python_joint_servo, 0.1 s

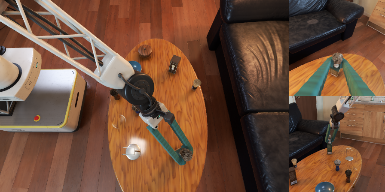R joints 17 42 95 -66 17 -94, 1101 -431 625, 46 -42 -79, -68 -74 0, 27. Torso joints 180. Camera 964 -447 1314, -5 39 -92, 100 1 -5
arm.servo_j([0.296, 0.736, 1.664, -1.152, 0.294, -1.645])
arm.gripper.move(0.027)
torso.move(0.180)

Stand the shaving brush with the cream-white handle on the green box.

arm.gripper.move(0.067)
